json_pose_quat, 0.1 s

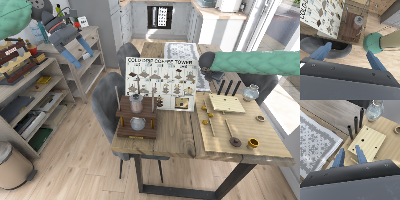R 824 -448 171, 36 -54 -76, -82 -57 2, 34. L 737 204 379, -10 -52 -85, -98 19 0, 110. Base. Camera 147 -8 647, 75 -7 -66, -9 -100 0
{"right": {"position": [0.824, -0.448, 0.171], "rotation": [0.168, 0.834, -0.432, 0.300], "gripper": 0.034}, "left": {"position": [0.737, 0.204, 0.379], "rotation": [0.214, 0.613, -0.741, 0.174], "gripper": 0.110}, "base": [0.000, 0.000, 0.000]}

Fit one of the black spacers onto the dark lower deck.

{"right": {"position": [0.843, -0.488, 0.147], "rotation": [0.186, 0.810, -0.446, 0.332]}, "left": {"position": [0.737, 0.203, 0.379]}}
